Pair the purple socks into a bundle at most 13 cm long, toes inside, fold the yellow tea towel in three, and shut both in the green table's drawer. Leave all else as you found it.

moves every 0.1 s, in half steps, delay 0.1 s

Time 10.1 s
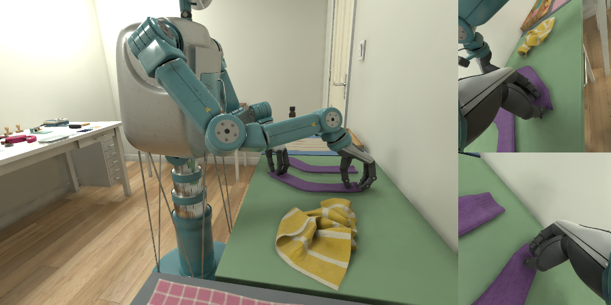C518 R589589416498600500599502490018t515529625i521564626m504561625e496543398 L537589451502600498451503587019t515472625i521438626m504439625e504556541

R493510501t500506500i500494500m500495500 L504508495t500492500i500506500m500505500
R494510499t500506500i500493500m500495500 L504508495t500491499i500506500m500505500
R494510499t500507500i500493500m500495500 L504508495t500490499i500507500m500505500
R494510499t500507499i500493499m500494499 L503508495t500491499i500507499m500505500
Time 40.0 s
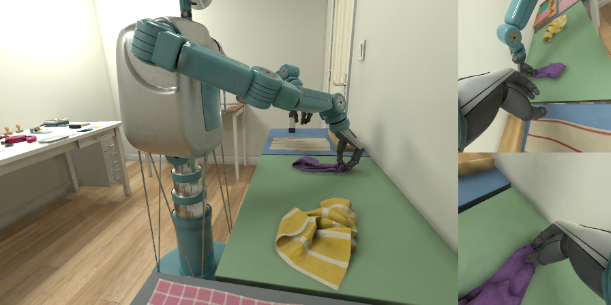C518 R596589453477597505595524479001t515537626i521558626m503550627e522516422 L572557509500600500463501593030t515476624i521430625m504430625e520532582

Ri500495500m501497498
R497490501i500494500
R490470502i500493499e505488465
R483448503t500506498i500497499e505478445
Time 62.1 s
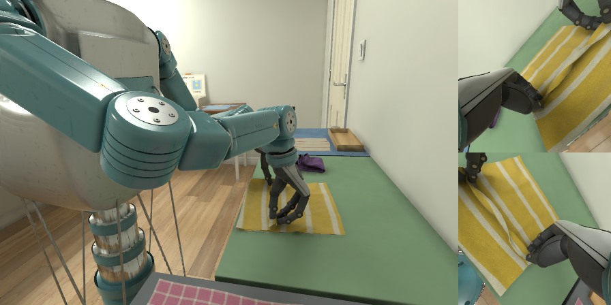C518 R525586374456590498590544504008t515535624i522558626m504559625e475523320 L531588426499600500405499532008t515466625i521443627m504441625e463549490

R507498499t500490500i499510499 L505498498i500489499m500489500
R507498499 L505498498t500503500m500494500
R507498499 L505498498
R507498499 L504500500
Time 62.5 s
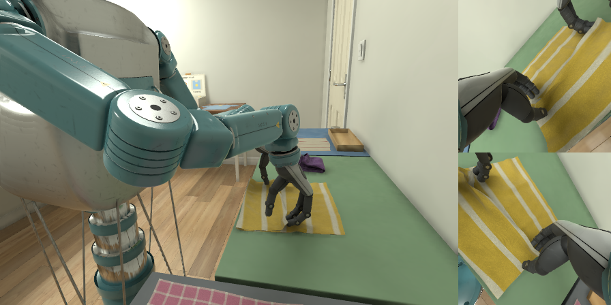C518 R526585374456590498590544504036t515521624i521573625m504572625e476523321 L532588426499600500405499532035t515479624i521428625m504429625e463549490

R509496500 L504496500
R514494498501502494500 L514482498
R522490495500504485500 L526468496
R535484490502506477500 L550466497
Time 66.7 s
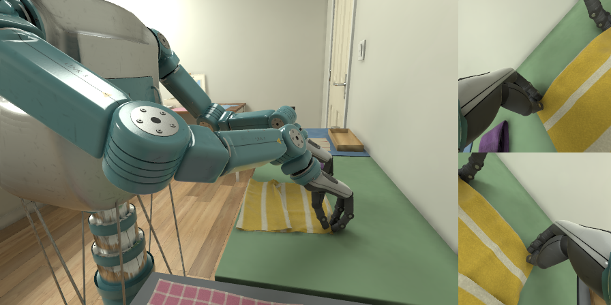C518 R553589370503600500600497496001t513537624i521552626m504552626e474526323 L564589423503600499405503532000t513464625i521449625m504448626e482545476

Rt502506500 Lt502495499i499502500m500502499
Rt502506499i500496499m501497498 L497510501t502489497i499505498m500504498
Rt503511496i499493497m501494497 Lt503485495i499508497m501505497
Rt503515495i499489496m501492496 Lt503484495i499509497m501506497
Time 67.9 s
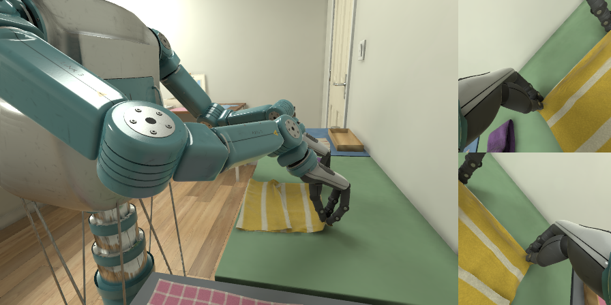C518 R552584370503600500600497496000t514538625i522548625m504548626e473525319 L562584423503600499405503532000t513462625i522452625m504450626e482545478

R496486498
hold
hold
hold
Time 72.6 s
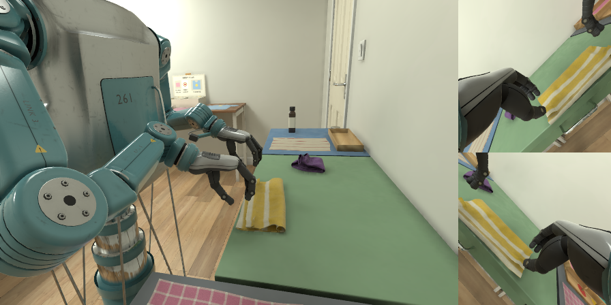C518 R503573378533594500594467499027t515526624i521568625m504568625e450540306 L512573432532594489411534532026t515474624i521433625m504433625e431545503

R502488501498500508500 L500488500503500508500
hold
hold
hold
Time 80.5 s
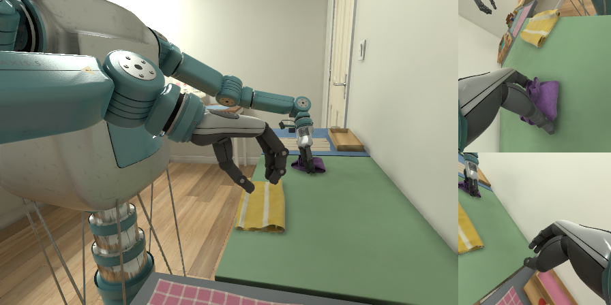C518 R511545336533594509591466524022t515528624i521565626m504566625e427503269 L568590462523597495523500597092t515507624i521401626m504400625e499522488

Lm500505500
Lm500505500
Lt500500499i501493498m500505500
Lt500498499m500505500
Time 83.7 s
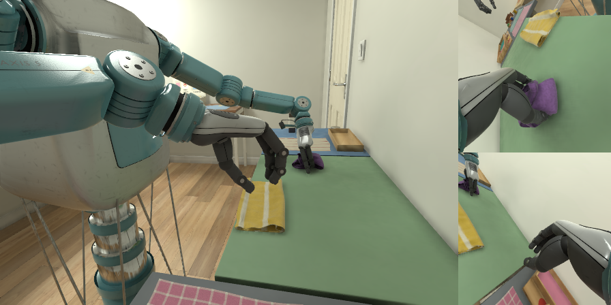C518 R511545336533594509591466524022t515528624i521565626m504566625e427503269 L568589462524597495523499597046t515484624i521397625m504449626e499522488

hold
Lt501495500
Lt501495500
Lt501494500
hold
Lt501494500
Lt501494500
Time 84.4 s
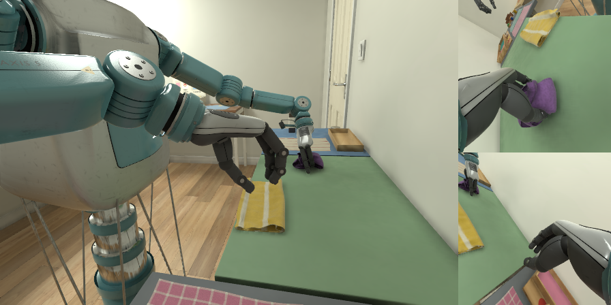C518 R511545336533594509591466524022t515528624i521565626m504566625e427503269 L569589462524597495523499597041t514480625i521397625m504452626e499522488

Lt501493500
hold
Lt501492499
Lt501492499
Lt501492499
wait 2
Lt501494500
hold
Lt501493499
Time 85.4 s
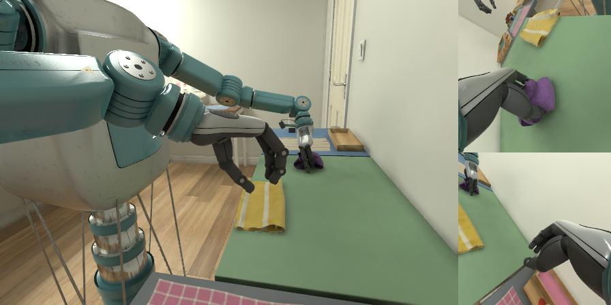C518 R511545336533594509591466524022t515528624i521565626m504566625e427503269 L569589463524597495523499597035t515475625i521397625m504452626e499522488

Lt501492499
Lt501491499
Lt501493499
Lt501494498i500501500
Lt501488496i500505501m501506497
Lt502482494i499509502m501508496
L498502499t502481494i500508502
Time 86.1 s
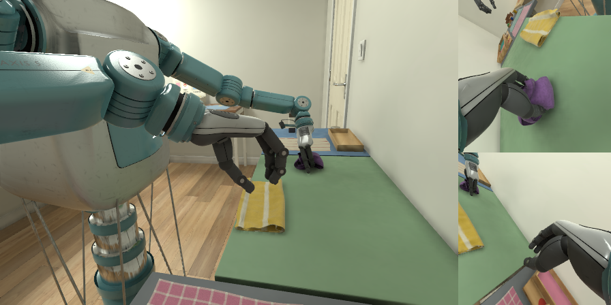C518 R511545336533594509591466524022t515528624i521565626m504566625e427503269 L569589463524597495523499597031t515471625i521400626m504451626e499522488

hold
hold
Li500501500
Lt500488496
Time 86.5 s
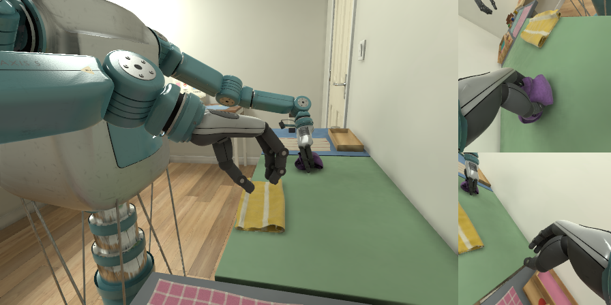C518 R511545336533594509591466524022t515528624i521565626m504566625e427503269 L568589462523597494523500597020t517464623i521408628m504449627e499522488

hold
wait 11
L502502501
hold
hold
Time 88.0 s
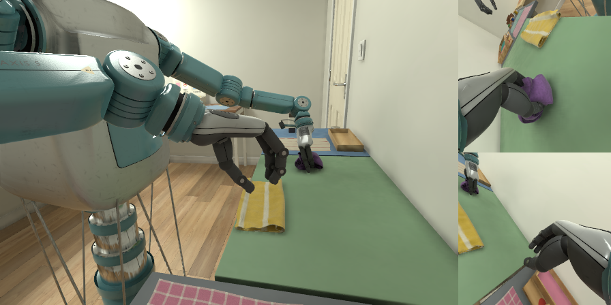C518 R511545336533594509591466524022t515528624i521565626m504566625e427503269 L568589462523597494523500597019t517463623i520410628m504449627e499522488

L499500502
L499482502
L498458499
L491432491t499491497i500496499
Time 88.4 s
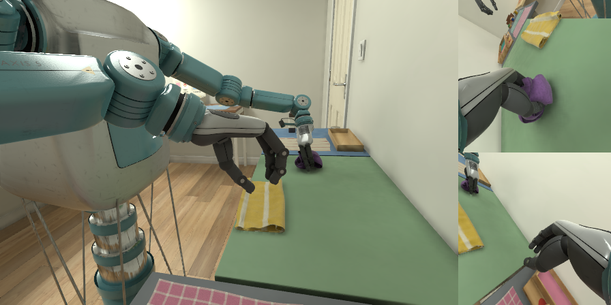C518 R511545336533594509591466524022t515528624i521565626m504566625e427503269 L568587462523597495523500597018t518463623i520412628m504449627e499522490

L479418479t498497499i500492498m500508496
L461422465t498498499e469484558
L446434451t499496499i501493499
L436444442497498501500t499493498i501496499m501508496
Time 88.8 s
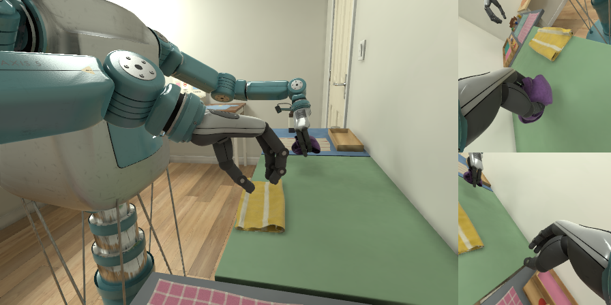C518 R511545336533594509591466524022t515528624i521565626m504566625e427503269 L563571457524597495522499597020t517464623i520409628m503450627e494519500

L434448439t499491497i500499500m501508496
L433450440t499489496i500501500m501509495
L433450440t499488496i500501500m501510495
L435450439497498501500
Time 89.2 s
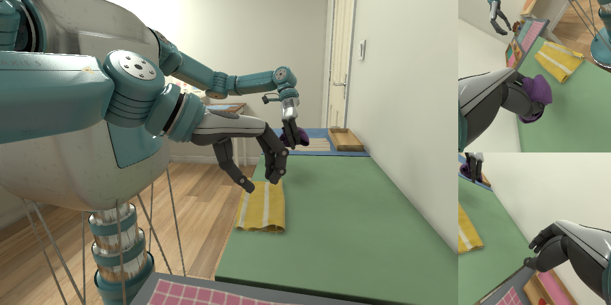C518 R511545336533594509591466524022t515528624i521565626m504566625e427503269 L549560444524597495521500598019t517463623i521408628m503450627e488517508

L435450439t499491497i500499500m502509495
L435450441t499494498m502509496
L436452444t498499500i500495499m501507497
L446460451
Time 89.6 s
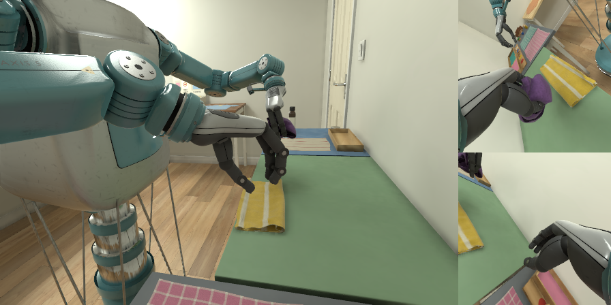C518 R511545336533594509591466524022t515528624i521565626m504566625e427503269 L535550432524597495520500598019t518462623i521407628m504449628e486515510

L457468460m501507496
L475482478499498502500i500497499
L491492491
hold
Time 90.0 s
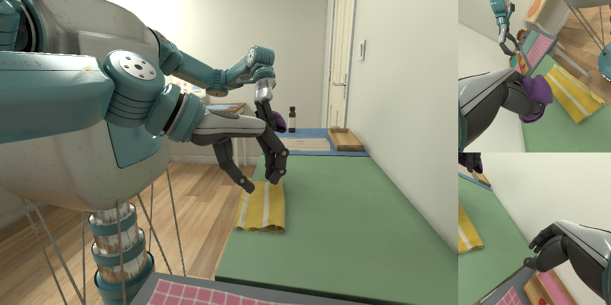C518 R511545336533594509591466524022t515528624i521565626m504566625e427503269 L528544425524597495520501598021t518463623i521406627m504450627e488515509

hold
hold
B499502500
B494508500
B486517500
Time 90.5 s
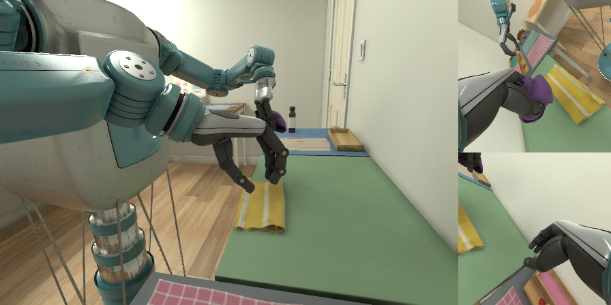C518 R511545336533594509591466524022t515528624i521565626m504566625e427503269 L528544425523597495520501598020t518463623i521407628m504450627e488515509

B478526500
B471533500
B466539500
B462544500
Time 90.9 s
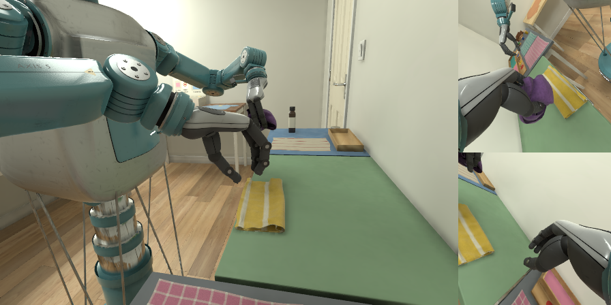C518 R505545348533594509591466524022t515528624i521565626m504566625e420503281 L522544437523597495520501598020t518463623i521407628m504450627e482515521

B460548500
B459549499
B459548499
B461545500
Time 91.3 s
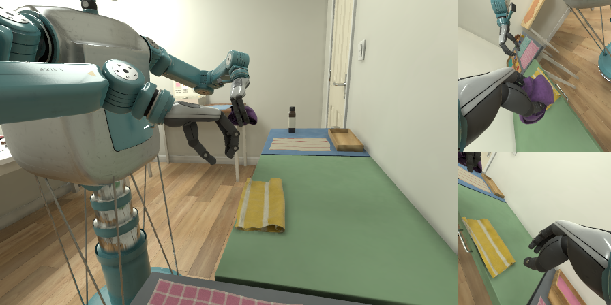C518 R492545373533594508591466524022t515528624i521565626m504566625e408503305 L509544461523597494520501598020t518463623i521407628m504450627e470515545

B464542500
B469536500
B475529500
B482521500
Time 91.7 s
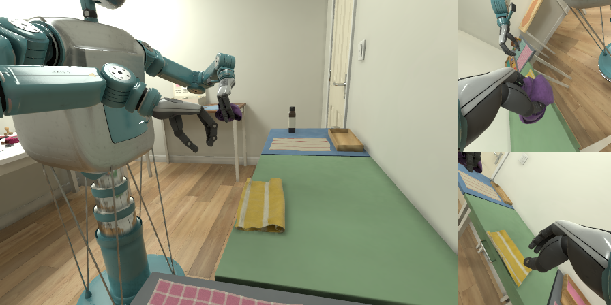C518 R481545395533594508591465524022t515528624i521565626m504566625e397503327 L498544483523597494520501598020t518463623i521407628m504450627e459515567

B489513500
hold
hold
hold
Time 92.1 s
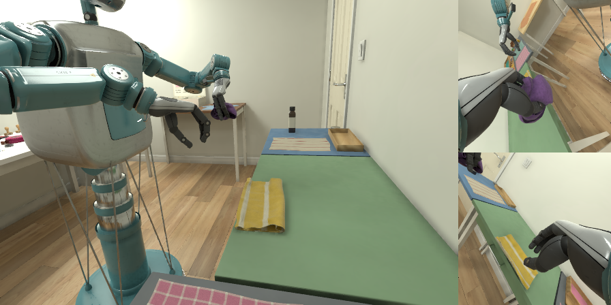C518 R477545402534594508591465524022t515528624i521565626m504566625e393503335 L494544491523597494520501598020t518463623i521407628m504450627e455515574

hold
hold
hold
hold
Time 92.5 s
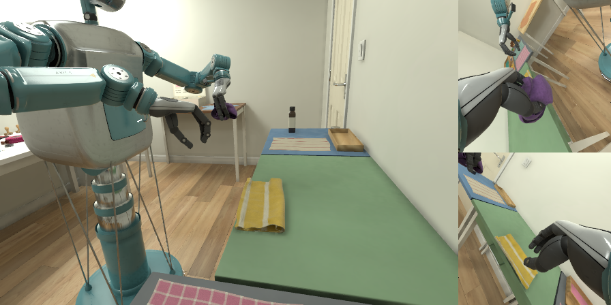C518 R477545401533594508591466524022t515528624i521565626m504566625e393503334 L494544490523597494520501598020t518463623i521407628m504450627e455515574

hold
R500504500 L500504500
R500514500e497528503 L500514500e501516498
R500530500e497554503 L500530500e503536499
R500546500e497570503 L500544500e504550500
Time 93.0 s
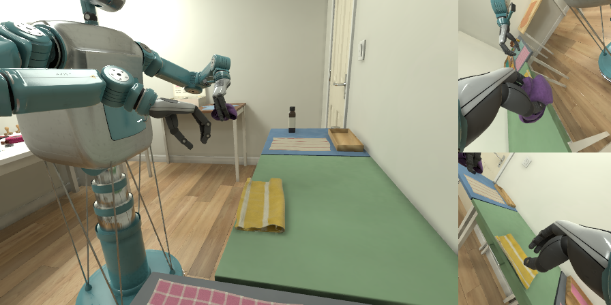C518 R477546401534594508591465524022t515528624i521565626m504566625e393505335 L494545490523597494520501598020t518463623i521407628m504450627e455516574

R503554499e498574504 L502554501e504552500
R502556501500500500500e498572504 L500556500e504552502
R499552502e499566502 L500552500500500500500e505548503
R500546500e499562502 L500548500e506546501
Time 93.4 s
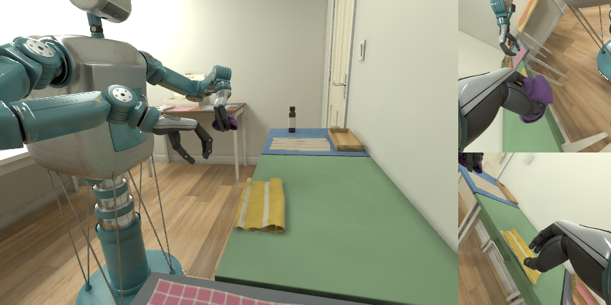C518 R477557401533594509591466524022t515528624i521565626m504566625e392520335 L494556490523597494520501598020t518463623i521407628m504450627e456527574

R500542500e500556500 L500542500e508544502
R500540500e502554501 L500540500e508544502
R500540500e498562504 L500540500e507542503
R503546499501500503500e495578511 L500540500e507542503
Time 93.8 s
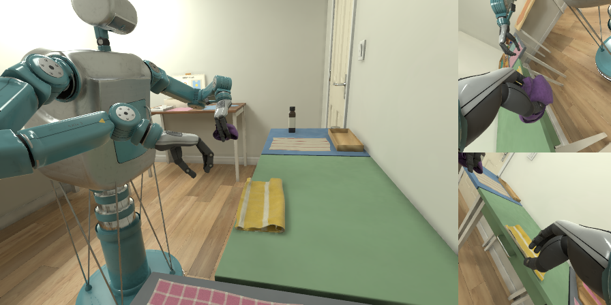C518 R477565402533594509591466524022t515528624i521565626m504566625e392532335 L494564490523597495520501598020t518463623i521407628m504450627e457537575

R503544499e501570507 L500534500e509540504
R503530499e506546501 L498520499e510532502
hold
L499498502
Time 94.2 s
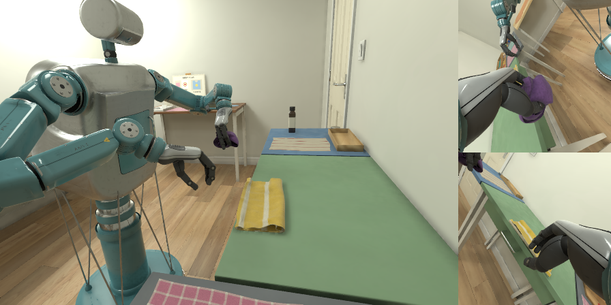C518 R478575401532594509591467524022t515528624i521565626m504566625e392545336 L494572490523597494520501598020t518463623i521407628m504450627e459545576

hold
hold
R502504501
hold
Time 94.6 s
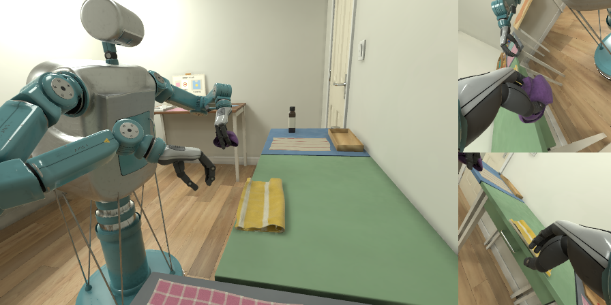C518 R478575401532594509591467524022t515528624i521565626m504566625e392546336 L494572490523597494520501598020t518463623i521407628m504450627e459545576

hold
hold
R502512505502500492500
R503524512504500482500
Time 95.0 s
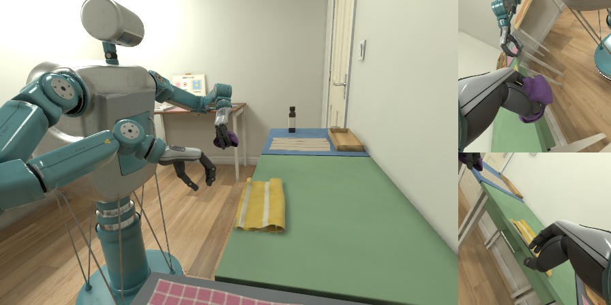C518 R478575401533594509591466524022t515528624i521565626m504566625e392546336 L494572490523597494520501598020t518463623i521407628m504450627e459545576

R505536518508500473500
R506542520509500467500
R505548522510500465500
R504548524509500462500
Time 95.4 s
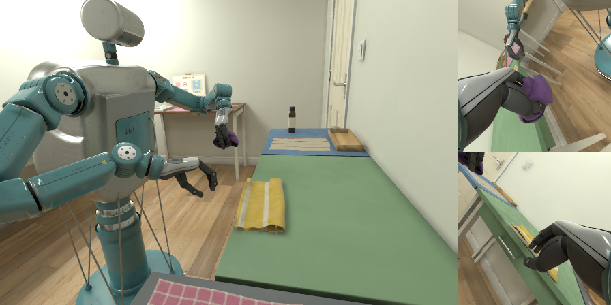C518 R480582405551585514582447521022t515528624i521565626m504566625e385554341 L494572490523597494520501598020t518463623i521406628m504450627e459545576

R507548523509500462500
R507546523509500462500
R507546523508500464500
R505548522506500468500
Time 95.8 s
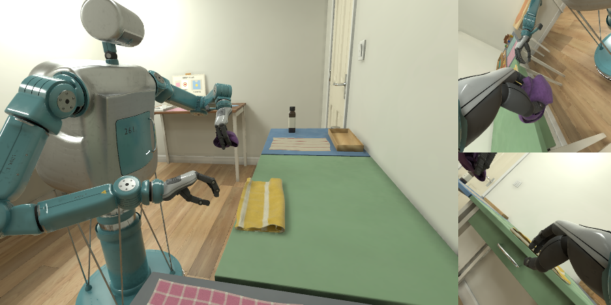C518 R482592411571567520565426517022t515528624i521565626m504566625e370571359 L494572490523597494520501598020t518463623i521406628m504450627e459545576

R505552522506500468500
R505552522507500466500
R513550524510500465500e540526644
R527546523510500463500e568520582
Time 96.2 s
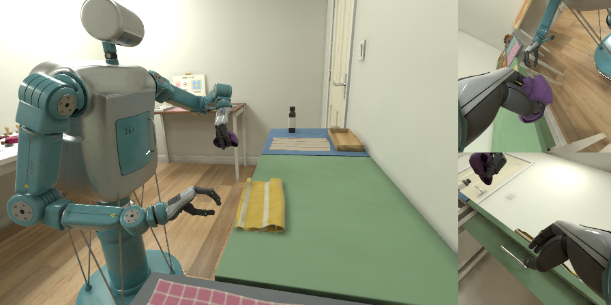C518 R483602415585548523546412513022t515528624i521565626m504566625e363584399 L494572490523597494520501598020t518463623i521406628m504450627e459545576

R542542519510500463500e590520535
R553540514509500467500e604520504
R553534509505500474500e601514487
R544526505505500480500e585506482
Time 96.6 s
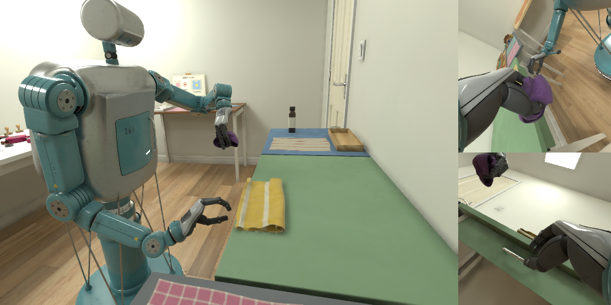C518 R493610419594523525522403506022t515528624i521565626m504566625e380588410 L494572490523597495520501598020t518463623i521406628m504450627e459545576

R525514503e551502484
R511506501501500498500
hold
hold
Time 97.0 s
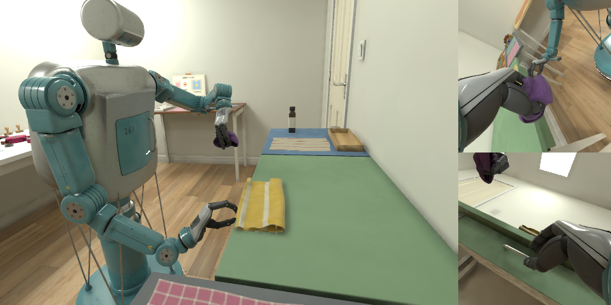C518 R498612419595516525515401504022t515528624i521565626m504566625e392589407 L494572490523597494520501598020t518463623i521406628m504450627e459545576

hold
hold
R498502499
hold
R498502499
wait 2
R518496495
